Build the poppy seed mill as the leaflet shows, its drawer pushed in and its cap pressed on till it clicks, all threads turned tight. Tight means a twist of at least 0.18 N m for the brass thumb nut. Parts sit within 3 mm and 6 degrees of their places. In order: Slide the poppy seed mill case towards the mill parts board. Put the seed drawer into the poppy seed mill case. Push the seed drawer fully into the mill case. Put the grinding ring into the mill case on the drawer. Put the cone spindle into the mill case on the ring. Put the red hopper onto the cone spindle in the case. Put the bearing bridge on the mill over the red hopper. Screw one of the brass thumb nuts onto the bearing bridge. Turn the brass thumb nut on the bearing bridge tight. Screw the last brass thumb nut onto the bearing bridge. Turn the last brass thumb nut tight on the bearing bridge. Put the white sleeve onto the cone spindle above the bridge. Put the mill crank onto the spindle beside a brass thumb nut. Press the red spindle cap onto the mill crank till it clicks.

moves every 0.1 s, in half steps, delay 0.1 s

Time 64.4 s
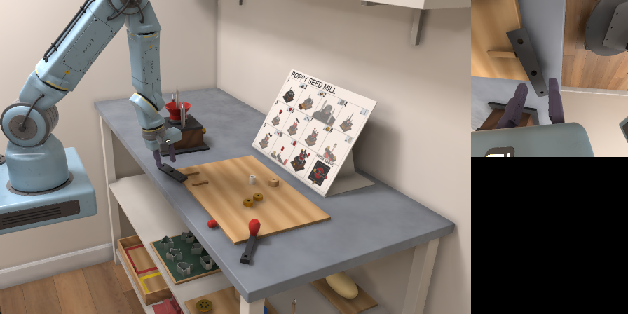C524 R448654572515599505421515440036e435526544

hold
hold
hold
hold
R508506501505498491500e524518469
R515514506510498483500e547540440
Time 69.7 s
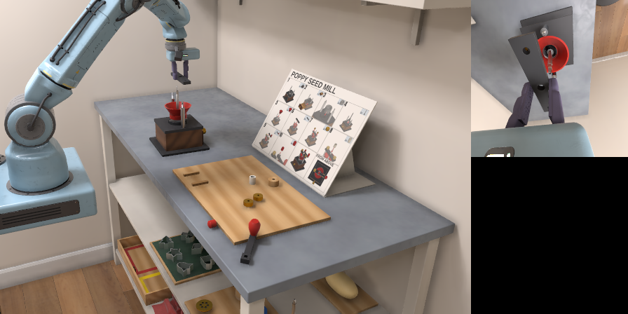C524 R453604640502600500409502459026e431528566

hold
R496504497
R491510495
R487518494
R487522492
R491524493
R496524497
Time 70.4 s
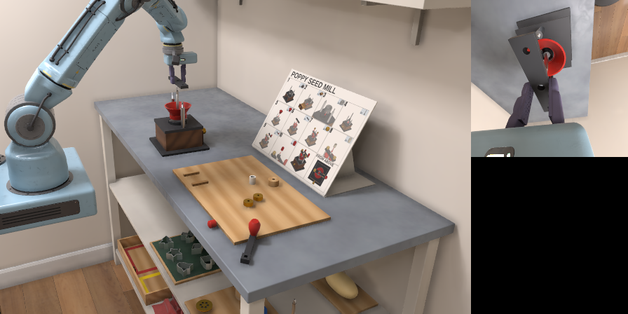C524 R451608639502600500409502459026e431527565

R498528500
R498530502
R500528500
R500526498
R500524500
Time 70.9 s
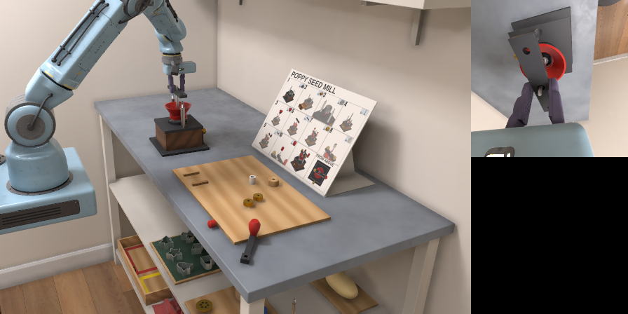C524 R450616638502600500409502459026e433530567

R500524500
R502524500
R500522498
R500516500
R500508500e510508499
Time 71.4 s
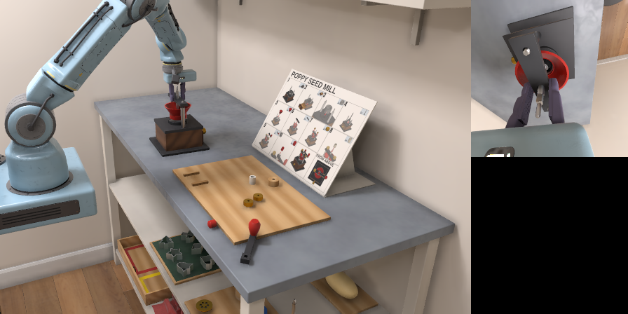C524 R450622638502600500409502459026e435532568

R502502498e507504495
R501500496
R501500496500502500500
hold
hold
R501500496500502500510
